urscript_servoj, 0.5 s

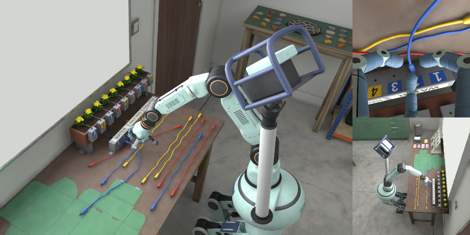R joints -11 24 102 -4 20 -34, 558 110 47, 37 8 -92, 62 72 32, 28, tips 0 -22 133, 19 11 133, -19 11 132. Torso joints 137. Base. Camera -55 1090 1228, 29 -70 -65, -89 -44 8
servoj([-0.1853, 0.4114, 1.7844, -0.0626, 0.3525, -0.5880])
rq_move(205)
set_thumb([0.000, -0.022, 0.133])
set_index([0.019, 0.011, 0.133])
set_middle([-0.019, 0.011, 0.132])
set_torso([0.137])
set_base([0.000, 0.000, 0.0000])

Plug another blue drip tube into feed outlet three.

servoj([-0.2136, 0.4027, 1.6790, 0.1735, 0.5911, -1.3054])
rq_move(207)
set_middle([-0.018, 0.010, 0.132])
set_base([0.000, 0.000, -0.0001])
